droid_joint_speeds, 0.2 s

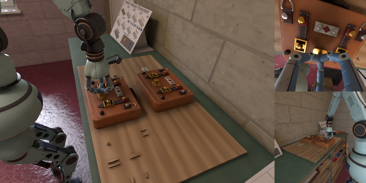R joints 49 18 122 10 35 68, 252 -308 91, 1 -1 -100, -59 -81 0, 0, tips 0 -6 131, 6 3 131, -5 4 131. Torso joints 279. Base. Camera 22 -775 503, 52 57 -63, 75 -66 3

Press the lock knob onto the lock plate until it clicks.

[-0.01, 0.04, -0.03, -0.01, 0.02, 0.02, 0.95, 0.000, 0.000, 0.000, 0.000, 0.000, 0.000, -0.003, 0.003, 0.007, -0.001, 0.000, 0.000, 0.00]
